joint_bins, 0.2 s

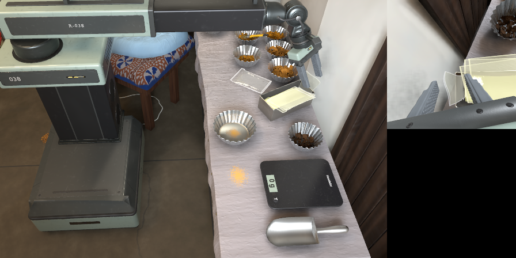R joints -89 314 -11 -66 -124, 112 936 108, 18 40 -90, 60 -77 -22, 56. Torso joints 538. Camera 1031 477 907, -66 3 -75, 5 100 0

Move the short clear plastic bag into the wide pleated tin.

127 127 128 128 129 37 128
